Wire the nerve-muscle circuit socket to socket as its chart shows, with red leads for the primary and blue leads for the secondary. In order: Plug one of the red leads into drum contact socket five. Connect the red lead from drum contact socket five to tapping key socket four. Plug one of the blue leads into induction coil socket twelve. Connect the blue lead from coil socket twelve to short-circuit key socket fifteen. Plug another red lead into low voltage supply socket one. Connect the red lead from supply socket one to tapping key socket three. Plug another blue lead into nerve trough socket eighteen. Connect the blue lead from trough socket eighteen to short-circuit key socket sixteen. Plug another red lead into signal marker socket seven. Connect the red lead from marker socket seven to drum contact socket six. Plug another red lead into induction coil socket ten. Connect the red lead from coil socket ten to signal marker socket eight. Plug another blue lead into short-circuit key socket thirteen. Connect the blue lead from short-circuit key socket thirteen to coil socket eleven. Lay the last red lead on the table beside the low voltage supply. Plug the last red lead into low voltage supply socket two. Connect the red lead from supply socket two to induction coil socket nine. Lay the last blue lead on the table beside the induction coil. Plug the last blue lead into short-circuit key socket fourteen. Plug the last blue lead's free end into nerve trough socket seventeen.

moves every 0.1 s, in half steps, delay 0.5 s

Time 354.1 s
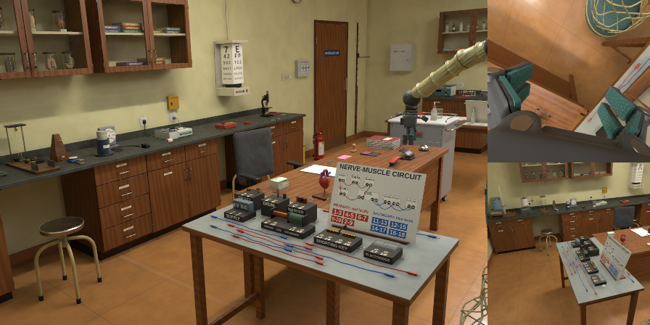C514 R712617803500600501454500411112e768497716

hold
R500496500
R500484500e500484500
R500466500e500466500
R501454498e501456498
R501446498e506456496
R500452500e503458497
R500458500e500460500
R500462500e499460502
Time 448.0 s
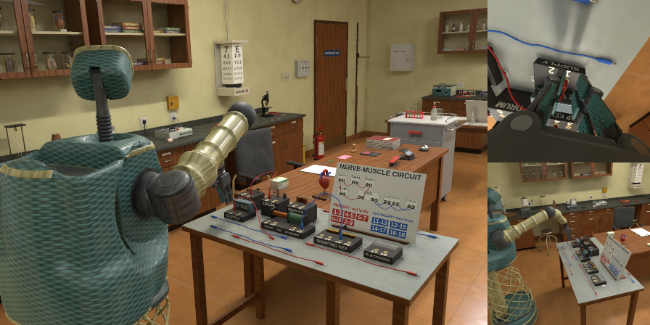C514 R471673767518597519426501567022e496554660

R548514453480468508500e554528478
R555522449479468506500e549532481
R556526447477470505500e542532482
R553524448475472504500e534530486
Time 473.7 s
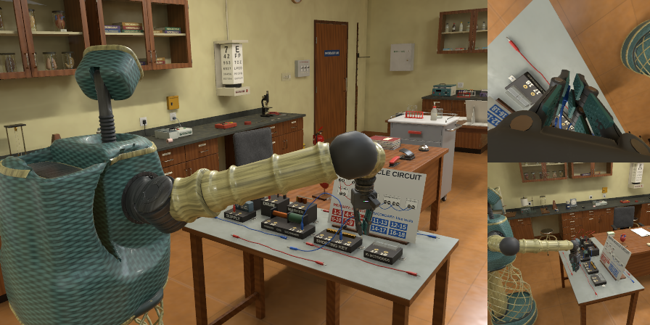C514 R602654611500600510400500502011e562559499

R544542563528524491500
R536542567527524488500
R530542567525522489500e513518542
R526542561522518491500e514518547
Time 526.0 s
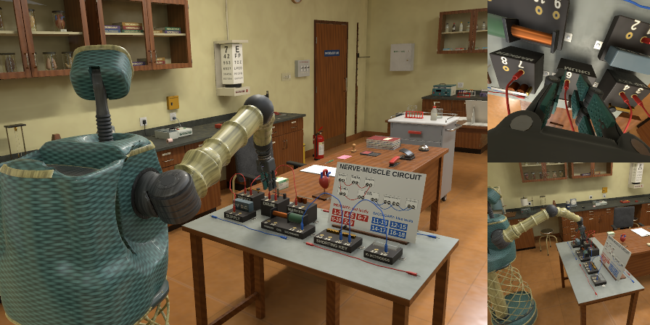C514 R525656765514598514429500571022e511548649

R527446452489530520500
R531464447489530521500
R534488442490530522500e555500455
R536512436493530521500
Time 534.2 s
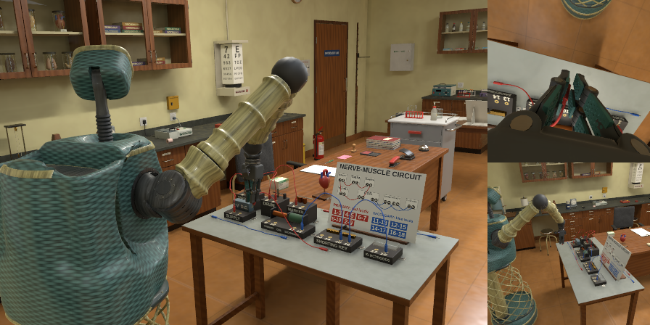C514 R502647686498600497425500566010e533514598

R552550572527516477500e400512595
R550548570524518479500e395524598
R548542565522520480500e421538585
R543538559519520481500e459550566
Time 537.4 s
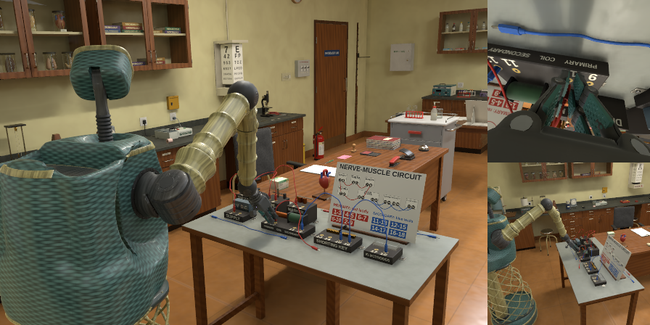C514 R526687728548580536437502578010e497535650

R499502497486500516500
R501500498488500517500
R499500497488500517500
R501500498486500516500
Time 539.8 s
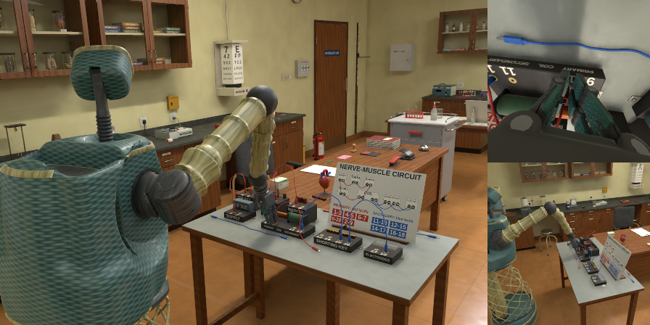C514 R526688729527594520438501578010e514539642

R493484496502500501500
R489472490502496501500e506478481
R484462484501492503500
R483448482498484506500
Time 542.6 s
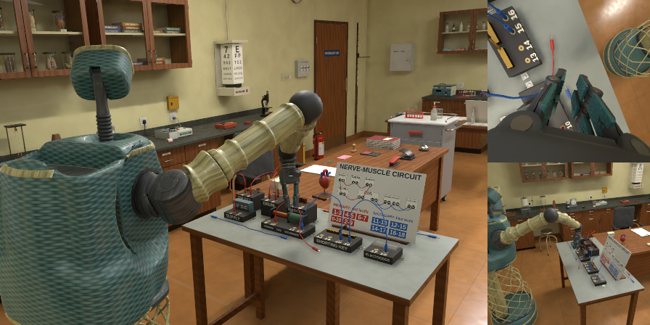C514 R547658693506595468402500482022e548543607

R531538470469482485510
R525546477472484484500e476536551
R522552478473486485504e479544550
R518556483479490487500e480546546
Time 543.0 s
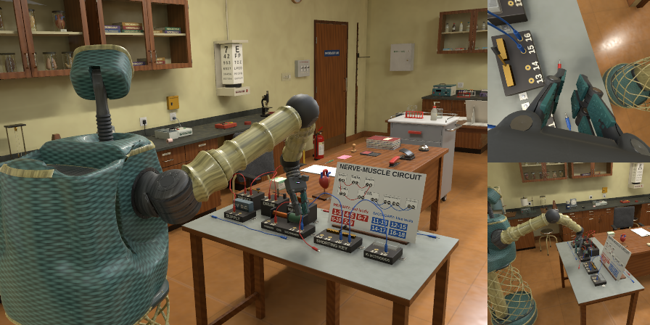C514 R557664684518585450406500466022e546546614

R513558487484492490500e482546540
R506554489e491540527
R504546493497498497500e497532514
R503530497
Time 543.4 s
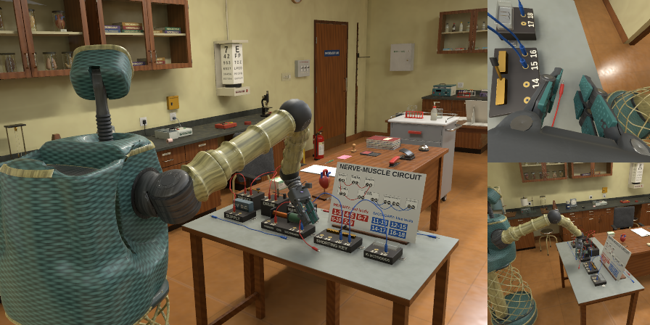C514 R564672678533570436411500454032e541552624

R499520497
R498508499
hold
hold
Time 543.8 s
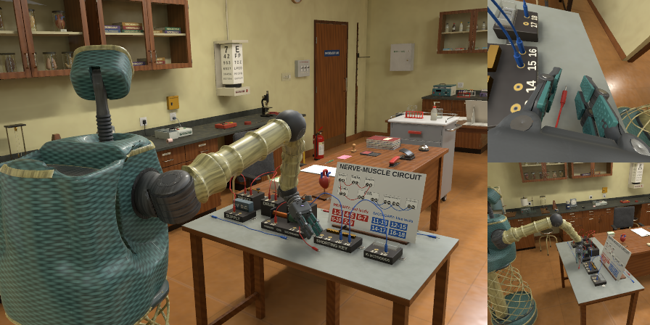C514 R567684675541559431414500449036e538562632

hold
R499504497500500500492
R498512493500500500482
R499518491
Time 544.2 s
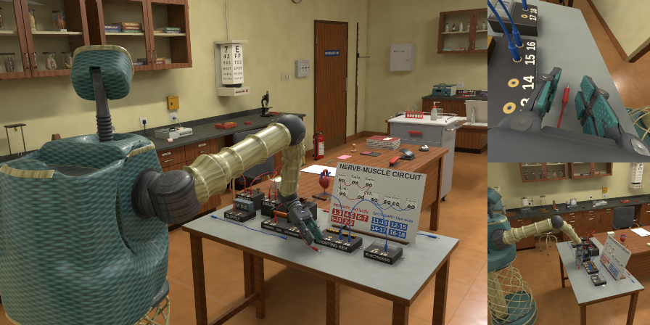C514 R567689674542558430414500449036e538566634

R498522493
R497522495
R499518497
R500510500
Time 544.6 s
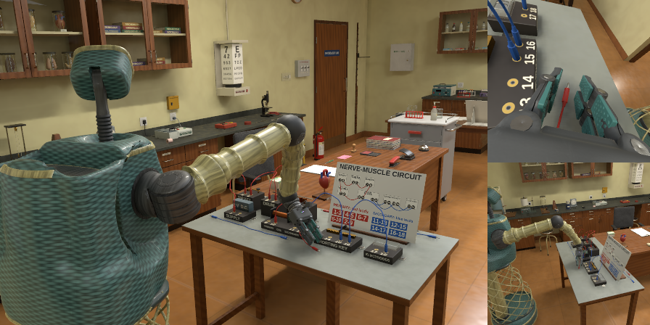C514 R567690674542559431414500449024e538566634

R500506500
hold
hold
R500504500502500501482
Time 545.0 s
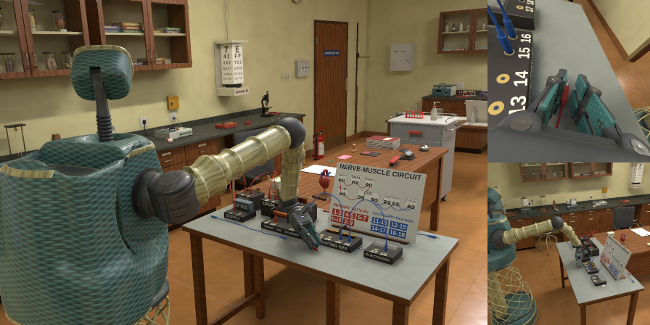C514 R567695672542559430414500449018e538568635

hold
hold
hold
R499500502e506504496
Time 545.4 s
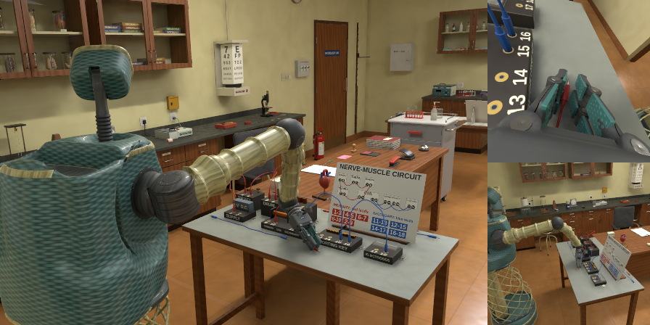C514 R567695672542558430414500449018e538569635

R499494502
R500478500
R500458500
R498444499
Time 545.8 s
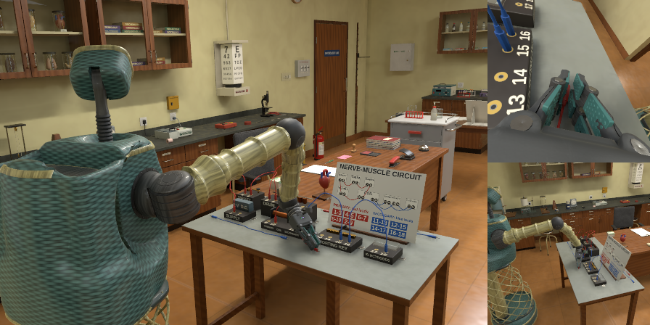C514 R567695672541559431414500449011e538569635

R498436499e506456477
R501434503505502504500
R501438503512504508500
R503440505520506511500
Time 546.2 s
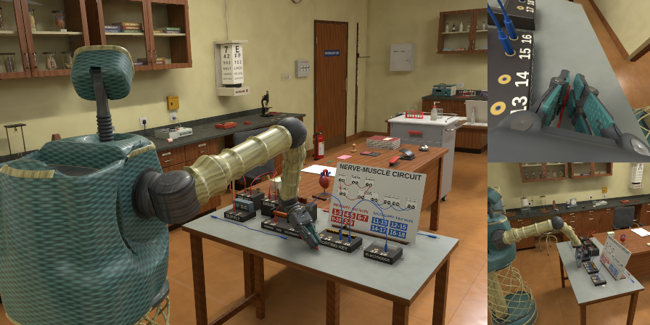C514 R567693672542559431414500449011e539568634

R501440509525508515500e532454431
R502440511528510516500e540462420
R503442509532510517500
R502442511532512517500
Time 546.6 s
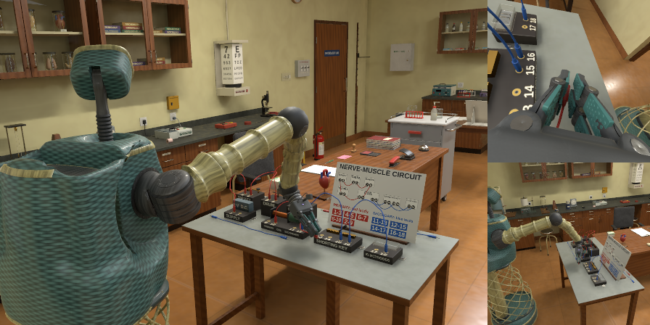C514 R567679673540562433414501449011e540558629

R502442513533512515500
R500446519533512513500
R497452527533514513500e528492429
R497460535533514513500e526502441
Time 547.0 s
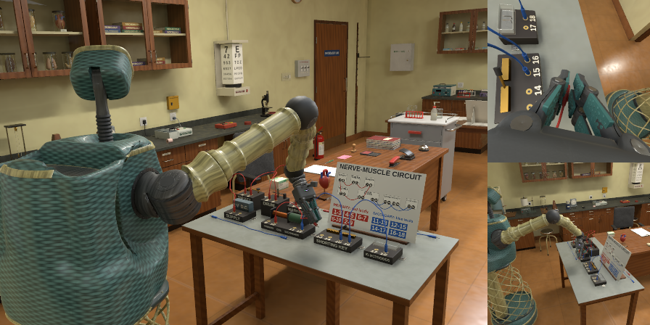C514 R568666675529578445411501455011e546548614

R496468543532516513500e522506455
R493470551532516511500e518508466
R490472556533516509500
R489472558533518507500
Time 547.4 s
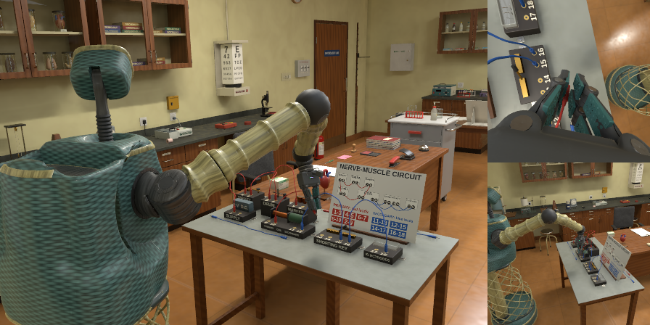C514 R568654678515592464407501463011e553541597

R491474558532520506500
R487472563532520506500
R485472564532520505500e504502489
R485472564531522502500e502500494
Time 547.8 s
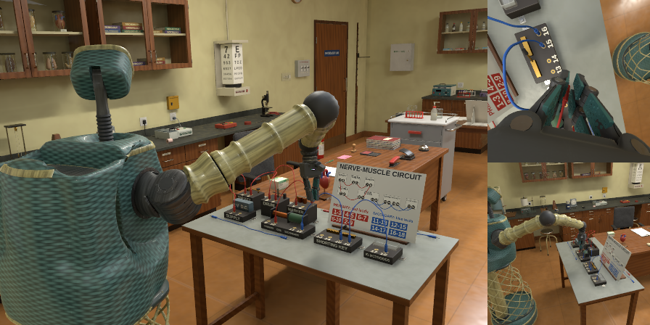C514 R567647688504599487403500475011e557542587

R484472566532524500500e497494503
R486476567530524499500e490488511
R486482567528526499500e485484520
R486498567527528496500e481484532
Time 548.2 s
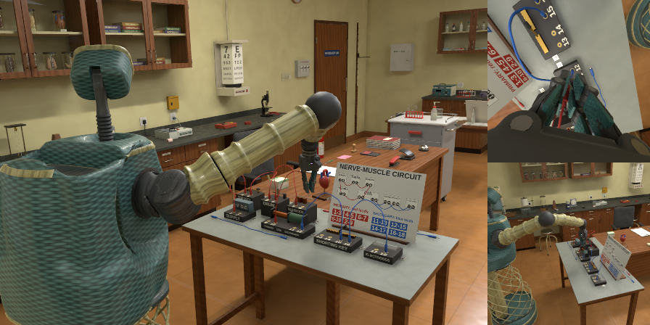C514 R565641702499600510401500490011e559542583

R488518566525528494500
R493540563525528494500
R497556560523530493500
R496564556519530494500
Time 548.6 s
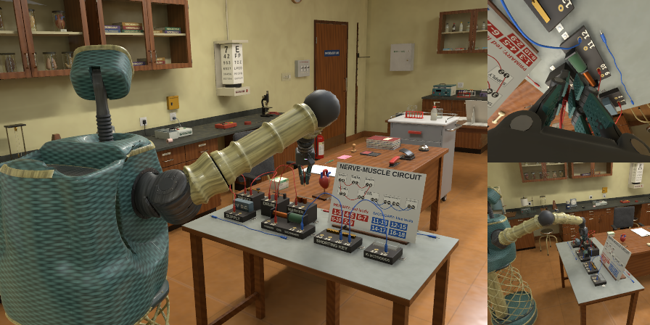C514 R562636716502595531400500508011e558541584

R496564549515526492500e440488591
R502562539511520493500e450500578
R503560528508512496500
R503558522505506497500
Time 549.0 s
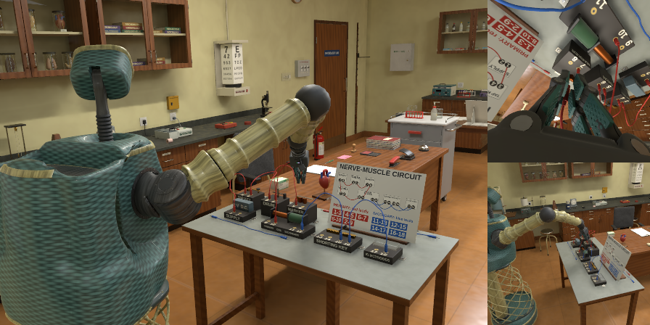C514 R561641730514587547404500529011e552537594

R501552515
R501540509
R501524504
R502514501
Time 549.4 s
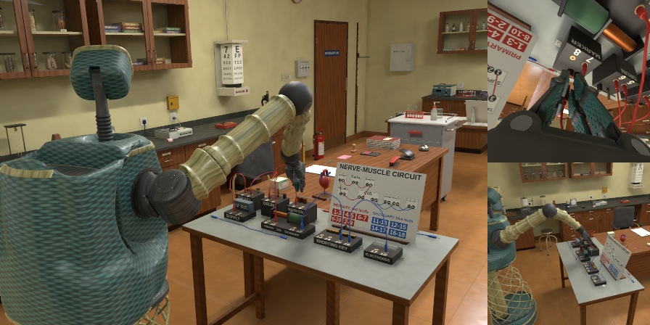C514 R561654740526582552411500545011e541535612

hold
hold
hold
hold
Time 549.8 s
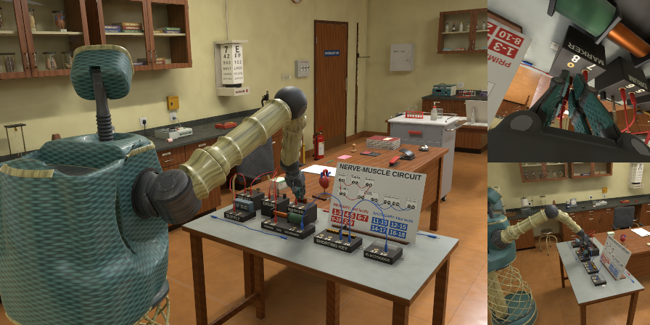C514 R561664743527581552411500546011e538540620

hold
R503510499
R503522499
R501530503e503520509
R499532502e504524512
R500526500
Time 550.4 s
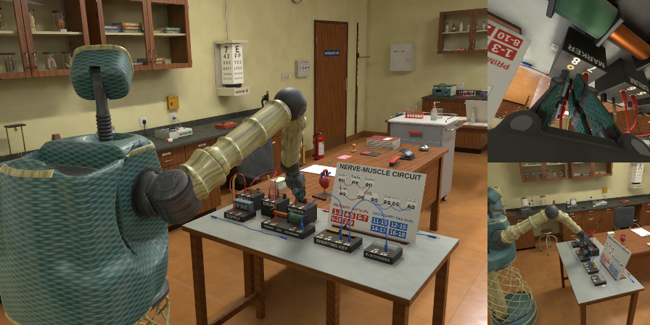C514 R562665743527581552411500546011e537541621

R500518500
R498512499498500499500
R498508499
hold
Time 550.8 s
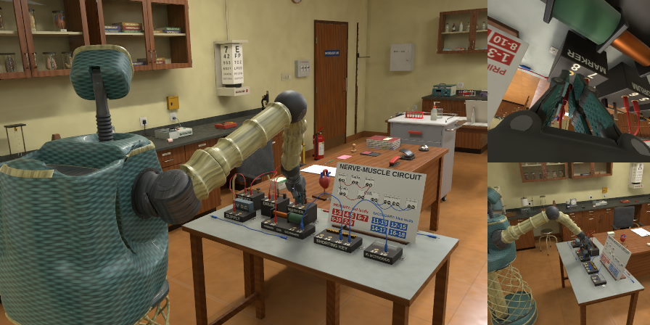C514 R562670743527581552411500546011e538543623

hold
hold
hold
R500500500495502503500
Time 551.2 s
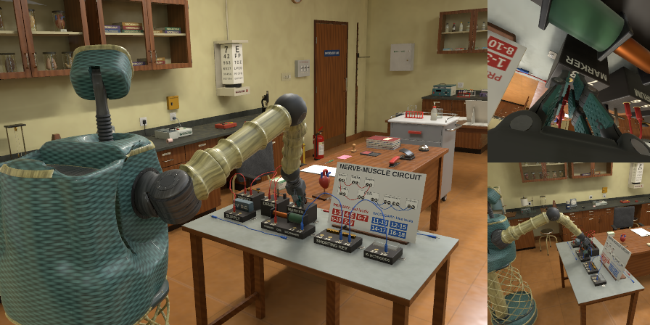C514 R562674743527581552411500546011e538546625

R500500500489502507500
R501500496482500509500
R501500496478500509500
R499502497477500511500
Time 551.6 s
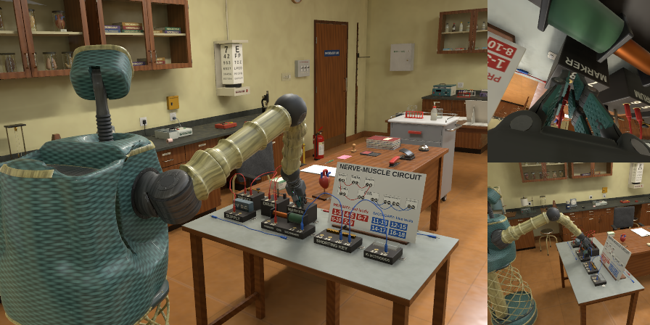C514 R562674743527581552411500546011e538546625

R501504498477500513500
R501506498477500513500
R501506498477500511500
R501512498485500508500
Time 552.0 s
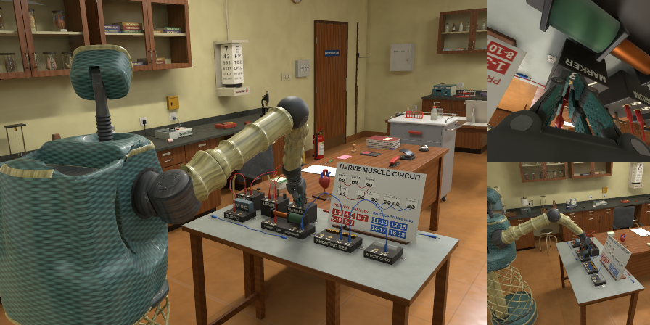C514 R562674743524586544412500547011e540549624

R501520498492500504500
R501526496
R499530497
hold
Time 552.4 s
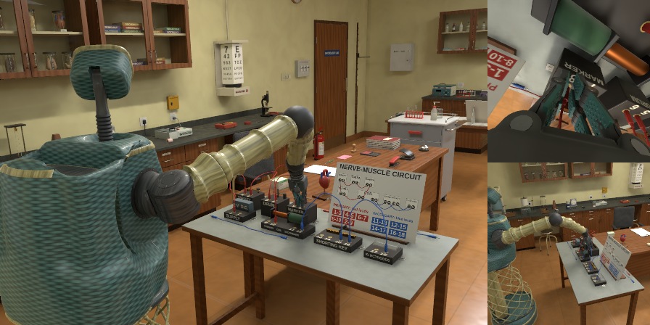C514 R562674743515594530412500547011e544557623

hold
hold
R501526498492500504500
R501528498488500504500
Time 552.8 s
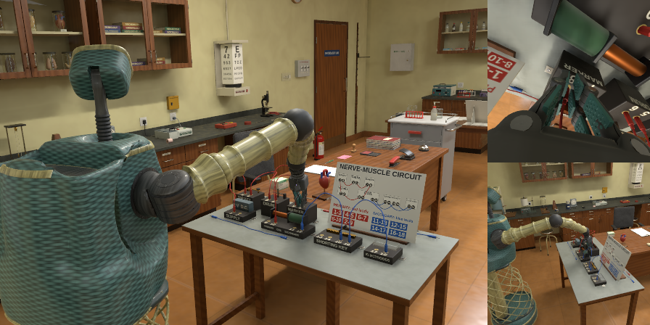C514 R562674743513595527411499546011e544560624

R499526497487500506500
R499520497487500506500
hold
hold
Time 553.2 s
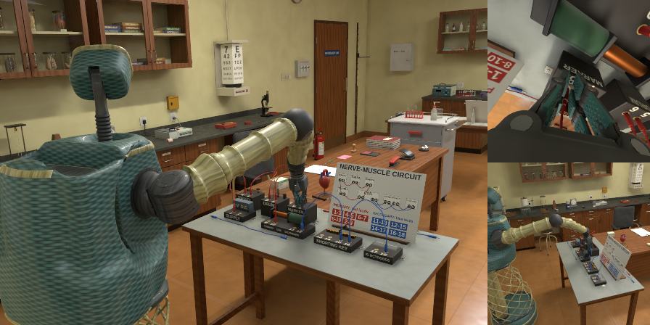C514 R562674744513595527411500546010e544560625

hold
R499508496
R499498497
R499494497
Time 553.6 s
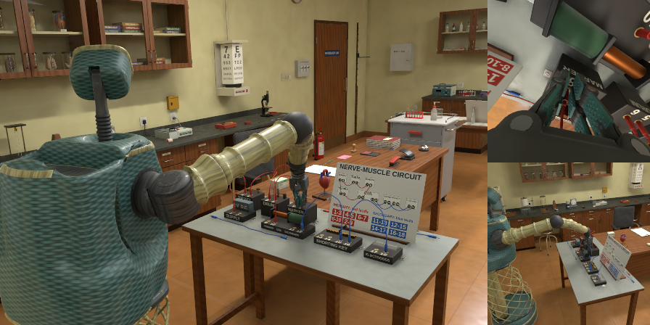C514 R562675744511597521411500546011e544563626

R499494497498502499500
R499496496
hold
R501496496500500500511
hold
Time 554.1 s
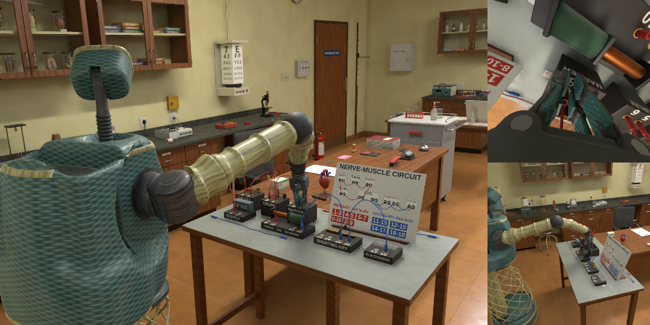C514 R562675744510598520411500546010e544563626

hold
R495498503
R495498503
R496492499
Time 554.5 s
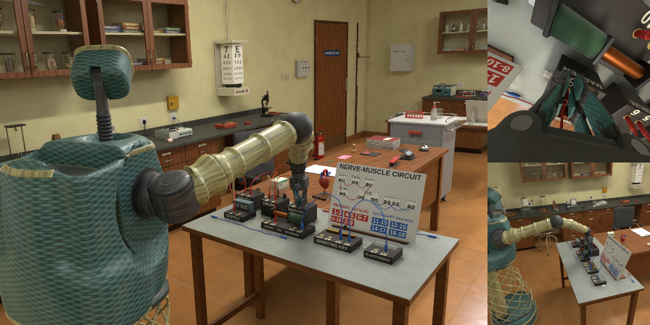C514 R562675744510598519411500546010e543562627

R496482492
R494466487497496501500e507484485
R492450485493492502500e509482480
R493436483491488503500
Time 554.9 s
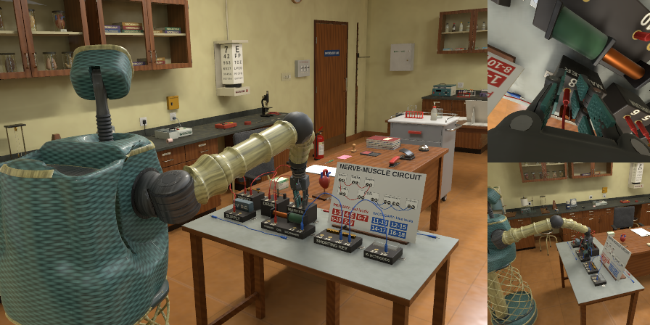C514 R562675743510598519411500546022e544562626

R496430482485482506500
R496422482480478508500
R496418482477474507500
R495416484477472507500e488488511
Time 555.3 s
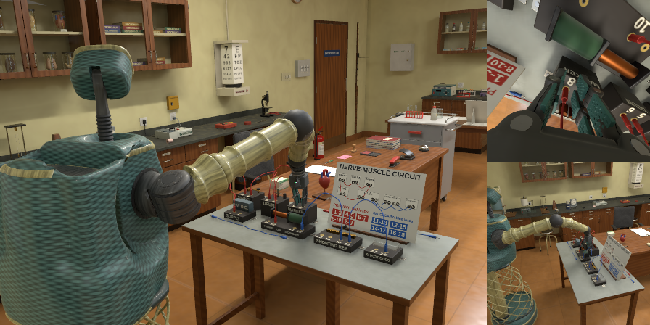C514 R561671742509598519411500545022e544560624

R495416484475472506500e485490514
R496422482475472504500e478486520
R492424485476472502500e473482525
R487432483474474502500e470486526
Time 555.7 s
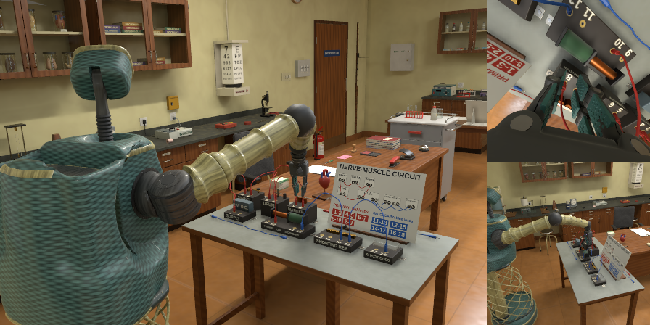C514 R560656738504599509406500534022e545554621

R481446481475474500500
R478474478475472498500
R475498473473472497500
R471526467474472495500
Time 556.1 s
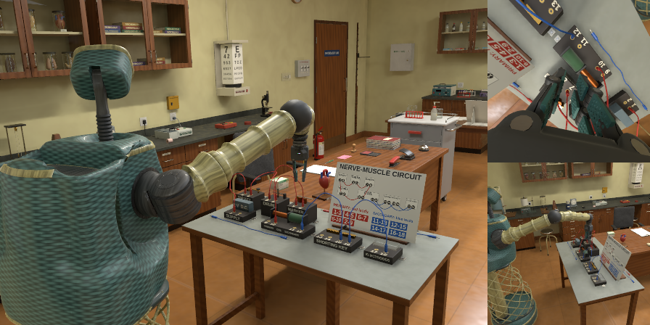C514 R560638734499600492401500513022e541551623

R468546464474470495500
R467554461475472494500
R466552463477474492500e489506515
R465550465477474492500e489508515
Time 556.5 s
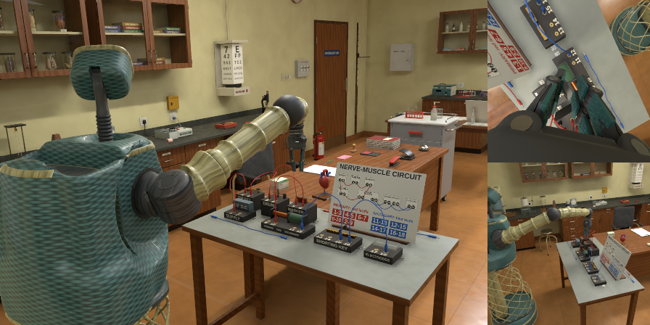C514 R556627730502597475400501493022e536547628

R465552465478472490500e483504518
R465554465479472489500e480504523
R465558467479472489505e476508526
R469562473479472487500e472514533
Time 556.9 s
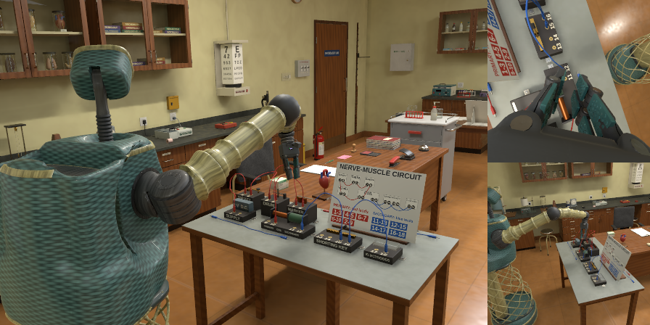C514 R550635722513590459404501471022e532547631

R474568476480472485510e468520538
R478570484482472485500e465526541
R481572487484474486504e465532541
R484572490486478487500e469540540
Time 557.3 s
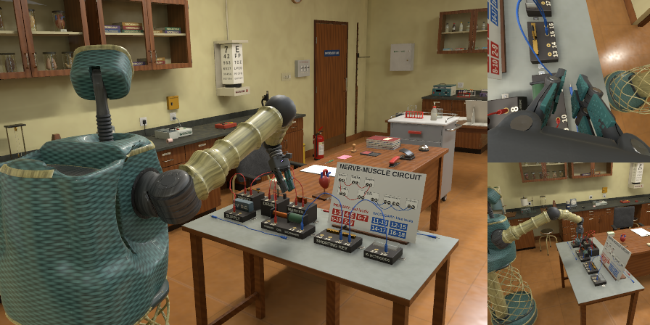C514 R542647714529581449412501452022e529548635

R490570492489482488500e473540535
R494568494494488494500e482542528
R498566493497494497500e494544519
R501560496
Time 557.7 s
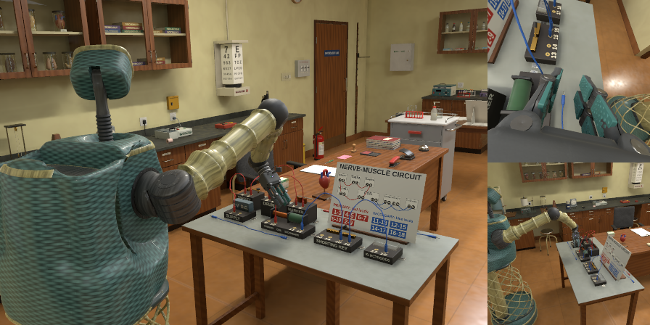C514 R537662709548569445425500434032e522552643

R503550497
R501534498
R501520498
hold
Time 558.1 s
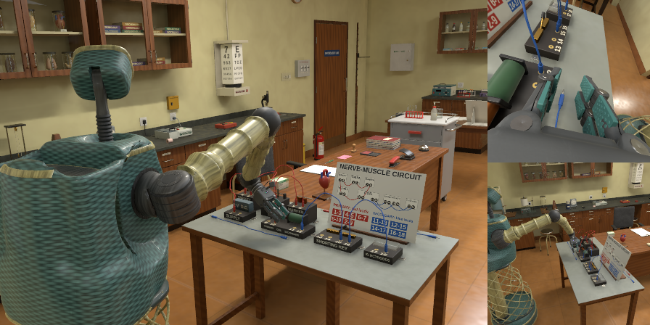C514 R535677707561559447434500424036e517561651

R500502500
hold
hold
R501504498500500500491
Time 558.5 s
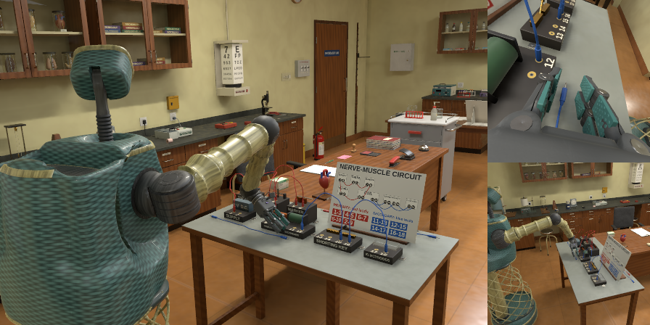C514 R535688706561559447435500424036e516569654

R504510495500500500482
R506518494
R506522496e506518500
R503520497e506518500
R501516498
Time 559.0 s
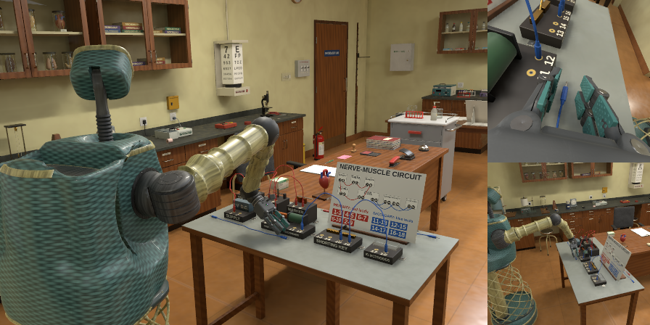C514 R535690706561559447435500424036e516570654

R498510499
R498508499
hold
hold
